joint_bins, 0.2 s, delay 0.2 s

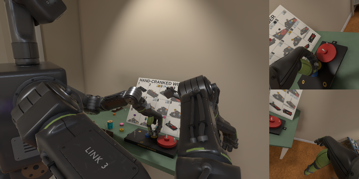R joints 40 76 -29 125 64 -79 42, 433 -332 967, -1 0 -100, 100 1 -1, 96, tips 15 -12 123, 21 106 124, 4 106 125, -13 107 122, -28 104 102. L joints 52 15 -60 103 22 -94 57, 498 0 859, 0 0 -100, -99 11 0, 7, tips 14 -33 125, 24 -56 125, 6 -55 125, -10 -43 56, -22 -42 51. Torso joints 380. Base. Camera 17 -589 1264, 52 82 -24, 85 -53 -1

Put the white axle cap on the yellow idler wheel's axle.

128 128 128 128 128 128 128 255 128 128 128 128 128 128 128 128 128 128 128 128 128 128 128 126 128 127 126 127 131 128 0 128 128 128 128 128 128 128 128 128 128 128 128 128 128 128 128 128 128 128
